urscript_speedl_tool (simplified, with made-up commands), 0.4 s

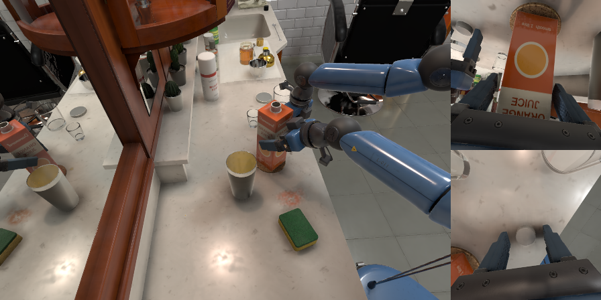R 200 647 697, -7 100 5, 78 2 62, 58. L 116 540 552, -53 59 61, -75 0 -66, 94. Camera 1526, -5 73 68, 100 6 0

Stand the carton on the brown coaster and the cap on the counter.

right: speedl(in_tool([0.004, -0.002, -0.122, 0.02, 0.14, 0.00]), a=5)
right: rq_move(97)
left: speedl(in_tool([-0.013, 0.000, -0.124, 0.00, 0.00, 0.00]), a=5)
left: rq_move(0)
